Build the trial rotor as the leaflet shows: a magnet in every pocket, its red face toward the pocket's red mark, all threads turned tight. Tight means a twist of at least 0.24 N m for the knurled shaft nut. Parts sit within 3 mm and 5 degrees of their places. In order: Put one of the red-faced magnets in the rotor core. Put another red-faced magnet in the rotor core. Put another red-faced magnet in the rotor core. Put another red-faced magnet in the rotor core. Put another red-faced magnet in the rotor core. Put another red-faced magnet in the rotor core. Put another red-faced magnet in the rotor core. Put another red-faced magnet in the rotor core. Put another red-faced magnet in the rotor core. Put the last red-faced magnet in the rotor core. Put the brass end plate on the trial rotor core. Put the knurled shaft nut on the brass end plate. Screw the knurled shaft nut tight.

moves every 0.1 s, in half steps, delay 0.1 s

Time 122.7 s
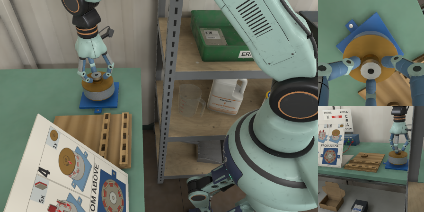C546 R453621403500600500555500416040t500472646i524514647m475514646e522517371

hold
hold
hold
Rt500504500i495498500m504498500
hold
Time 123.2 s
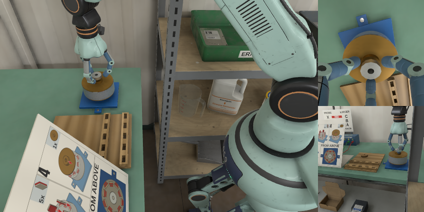C546 R453621403500600500576500435040t500472646i524514647m475514646e522517371

Rt500504501i495497500
Rt500504500i496497499m504498500
Rt500504500i497498500m504498500
Rt500503499i496497498m503498499
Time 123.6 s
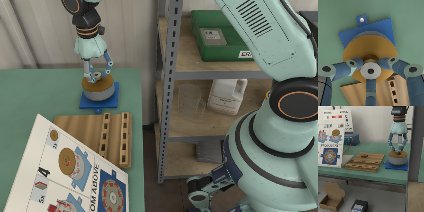C546 R453621403500600500576500435030t500477647i519511647m479512647e522517371

Rt500510495i486492493m512493494
Rt500517492i479488488m520488489
R500500500500524500500m519489489
R500498500500568500500m519489489
R500498500500598500500
R500498500500608500500t500515493m518489490
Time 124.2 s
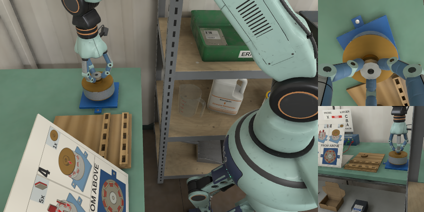C546 R453621403500600500558500419027t500479646i518511646m481511646e522517371

R500498500500610500500
R500498500500610500500
R500498500500610500500
R500498500500608500500
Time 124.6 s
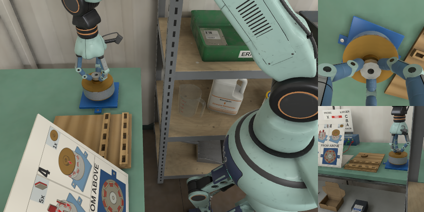C546 R453621403500600500481500402027t500479646i518511646m481511646e522517371

R500498500500610500500
R500498500499610498500
R500498500499610498500
R502498499500610500500
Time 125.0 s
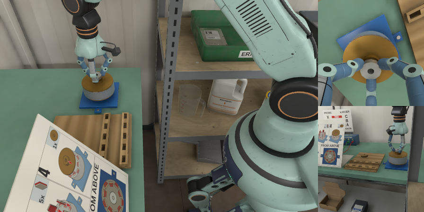C546 R453621403500600500415500447027t500479646i518511646m481511646e522517372

R502498499500608500500
R500498500500610500500
R500498500502610499500
R502498499502610499500
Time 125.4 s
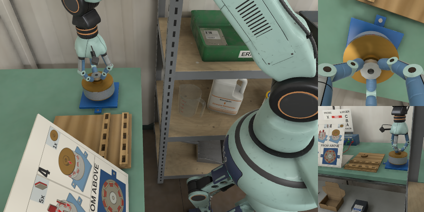C546 R453621403500600500403500526027t500479646i518511646m481511646e522517372

R502498499500608500500m518488490
R502498499500608500500
R502498499500610500500
R500498500500608500500
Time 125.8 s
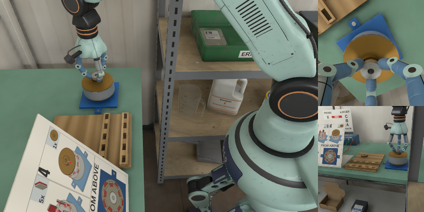C546 R453621404500600500454500589027t500479646i518511646m481511646e522517372

R500498500500608500500
R500498500500610500500
R500498500500608500500
R500498500500608500500
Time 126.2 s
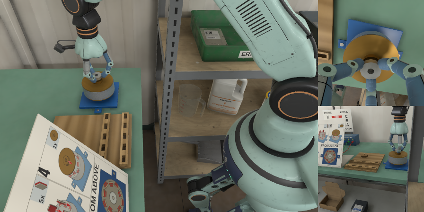C546 R453621404500600500534500594027t500479646i518511646m481511646e522517372

R500498500500610500500
R499498498500610500500
R499498498501610497500
R500498500499608498500
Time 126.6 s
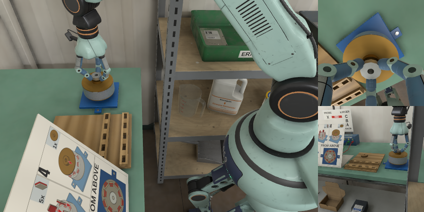C546 R453621403500600500592500539027t500479646i518511646m481511646e522517372

R500498500500584500500
R500498500500540500500
R500498500500510500500
hold
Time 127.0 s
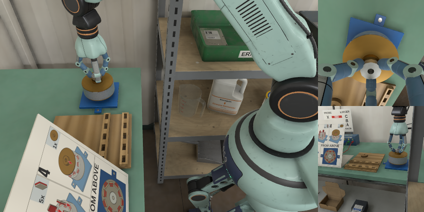C546 R453622403500600500598500482027t500479646i518511646m481511646e522517372

hold
Rm518487489
hold
R500496500
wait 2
Rt500508497i490493495m509494495
Rt500499500i499500500m501500500
Rt500498500i502501500m498501500
Rt500496500i503502500m497502500
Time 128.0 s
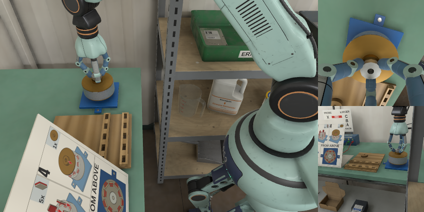C546 R453621403500600500598500482029t500478646i518511646m480511646e522517372

Rt500496500i503502500m497502500
Rt500497500
Ri503501500
Rt500499500i503501500
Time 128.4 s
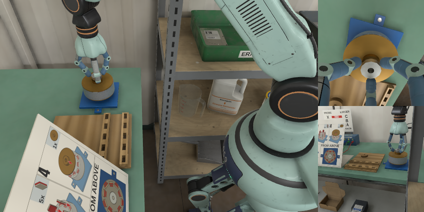C546 R453621403500600500598500482037t500473646i522513647m477514646e522517372

R500500500500476500500t500499500m499500500
R500500500500432500500
R500500500500404500500t500499500
R500500500500394500500m499501500
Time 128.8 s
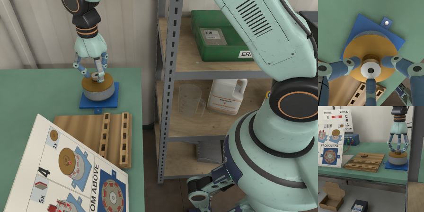C546 R453621403500600500599500515040t500472646i524514647m476514646e522517372

R500500500500392500500
R500500500500390500500
R500500500498392501500
R500500500498390501500
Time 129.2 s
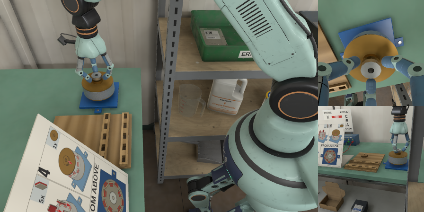C546 R453621403500600500557500582041t500471646i524514647m475514646e522517371

R500502500500392500500
R500500500500392500500
R500500500498392501500
R500500500498392501500
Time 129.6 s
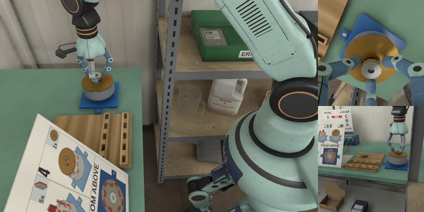C546 R453621403500600500479500598041t500471646i524514647m475515646e522517371

R500500500500392500500
R500500500500392500500
R500500500500392500500
R500500500498392501500
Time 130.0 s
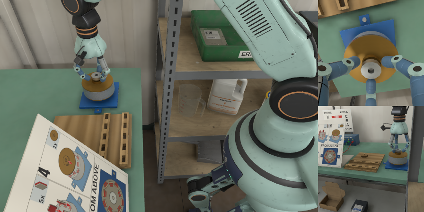C546 R453621403500600500415500552041t500471646i524514647m475515646e522517371

R500500500498392501500
R501500502500390500500
R500500500500392500500
R500500500500394500500
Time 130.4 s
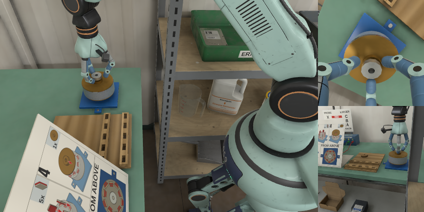C546 R453621404500600500404500473041t500471646i524514647m475515646e522517372

R500500500500392500500
R500500500500390500500
R500500500498416501500
R500500500498460501500
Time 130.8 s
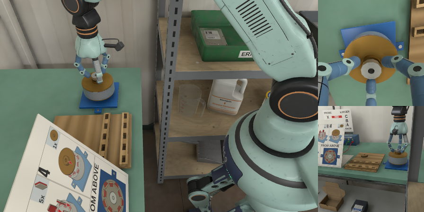C546 R453621403500600500452500413041t500471646i524514647m475515646e522517372

R500500500500490500500
hold
hold
hold
hold
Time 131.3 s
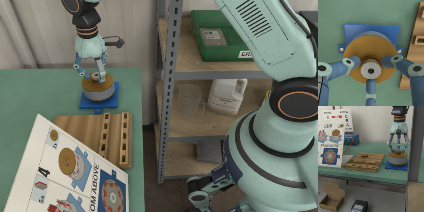C546 R453621403500600500460500408041t500471646i524514647m475515646e522517372

R500502500
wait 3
Rt500505500i495497500m504498500
hold
Rt500505500i495497500m504498500
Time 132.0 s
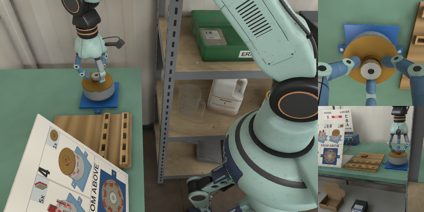C546 R453621403500600500460500408039t500473646i524514647m476514646e522517372

Rt500505500i496498500m504497500
Rt500499500m504497500
Rt500504498i494496497m505497498
Rt500512494i484490491m515492492
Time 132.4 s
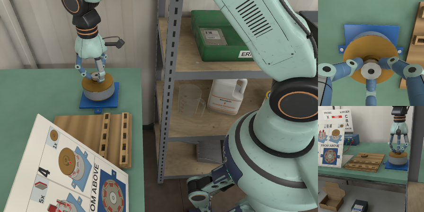C546 R453621403500600500460500408030t500476647i519511647m480512647e522517372

Rt500520491i476486485m522487486
R500498500500522500500t500518492m521488488
R500498500500564500500t500518491m522488487
R500498500500592500500
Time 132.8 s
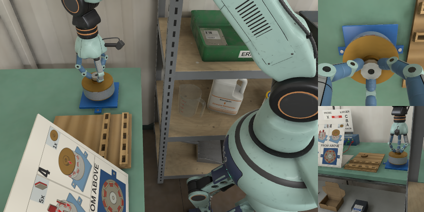C546 R453622404500600500448500414027t500478646i518510646m481511646e521517372

R500498500502600499500t500518492
R500498500502602499500
R500498500500602500500
R500498500500602500500
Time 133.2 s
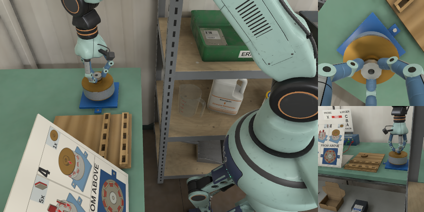C546 R453622403500600500404500474027t500479646i518510646m482511646e521517372

R500498500500602500500
R500498500500604500500t500517492m520488488
R500498500500602500500
R500498500502602499500t500516492i478488487m519488489
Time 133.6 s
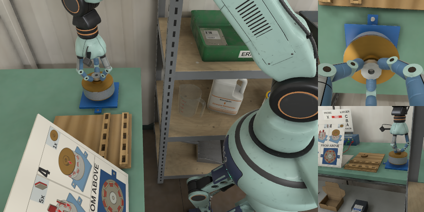C546 R453622403500600500412500548027t500479646i518510646m482511646e522517372

R500498500502602499500
R500498500500594500500
R501498502500578500500
R501498502500562500500
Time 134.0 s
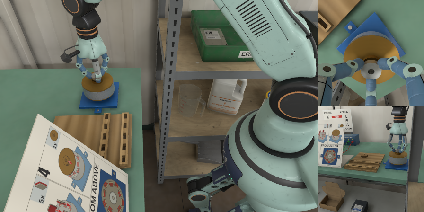C546 R453622403500600500466500594027t500478646i519510646m482511646e522517372

R500498500500548500500
R500498500500540500500t500515493i479492489m515488491
R500498500502536499500t500512495i483494492m512490493
R500498500502536499500i481494491m513489493
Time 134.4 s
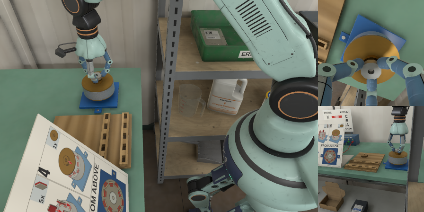C546 R453622403500600500501500600027t500478646i519509646m482512646e522517372

R501498502500536500500t500515493i479492489m515488491
R503498501500536500500t500516493i477492488m517486489
R502498499500536500500t500517492i476492487m518485488
R502498499500536500500i476494487
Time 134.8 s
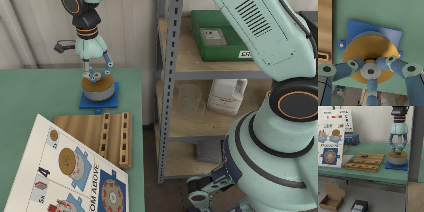C546 R453622403500600500528500596026t500479646i519507646m483513646e522517372

R503498501500536500500t500516493m516483489
R503498501500536500500t500515493i475495488
R502498499500538500500
R502498499500532500500i475498488m514481489
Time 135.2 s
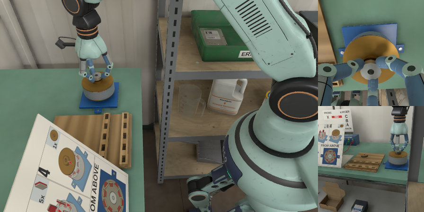C546 R453622404500600500553500585026t500479646i519506646m484514645e522517372

R502498499500522500500
R502498499499516498500i474501489m513479489
R502498499499514498500
R502498499502514499500i474502489m512478489
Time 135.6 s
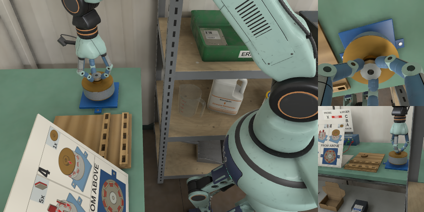C546 R453622404500600500565500576026t500479646i519505645m484514645e521517372

R502500499500496500500
Rt501515493i474504489m511477489
hold
R502500499500502500500
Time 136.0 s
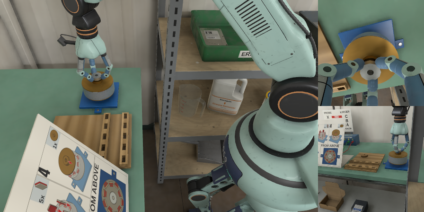C546 R452622404500600500564500577026t500479646i518506645m482514646e521518372

hold
Rt501510496i483501493m510485493
Rt500502499i496501499m502496499
Rt500498500i501501500m499501500
Rt500497500i503502500m497501500
Rt500494500i506506500m494502500
Rt500486500i512511500m487505500
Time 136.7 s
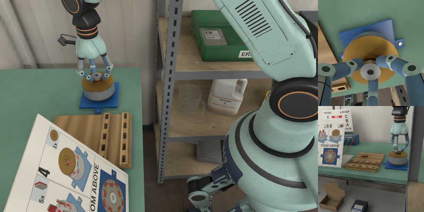C546 R453622404500600500565500576030t500477646i521506646m481515646e521518372

Rt500489501i510511501m490503501
Ri506507501
hold
hold
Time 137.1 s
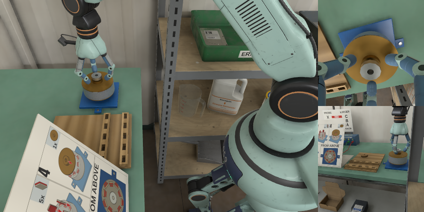C546 R453622404500600500565500576055t500465647i531517646m470518647e521518372

hold
R500498500m499500500
R500494500
R500478500
R500456500
R502434499
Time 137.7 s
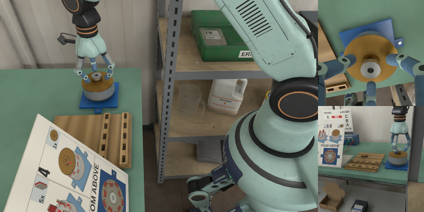C546 R453620404500600500565500576056t500464647i531518647m469518647e522517372

R506422498
R511422494
R516434492
R518452491
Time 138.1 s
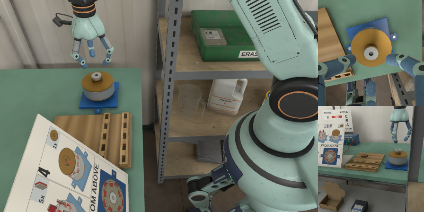C546 R454604403499600500565501576056t500464647i531518647m469518647e528511369

R517472494
R509488497
hold
hold
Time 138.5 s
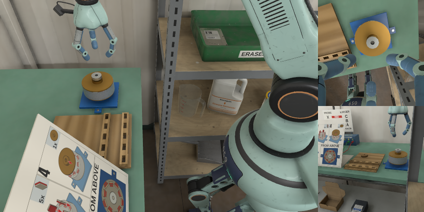C546 R457597402500600500565500576056t500464647i531518647m469518647e532507367

R500500500
hold
hold
hold
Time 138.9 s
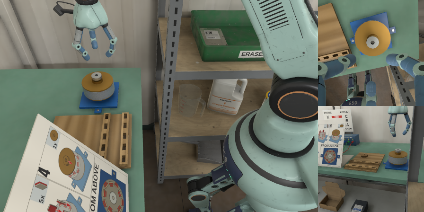C546 R457597402500600500565500576056t500464647i531518647m469518647e532507367

hold
hold
hold
hold
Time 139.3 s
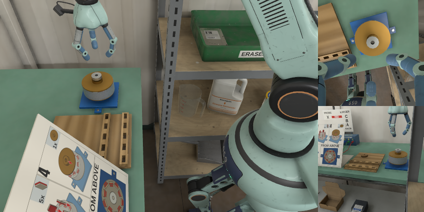C546 R457597402500600500565500576056t500464647i531518647m469518647e532507367

done
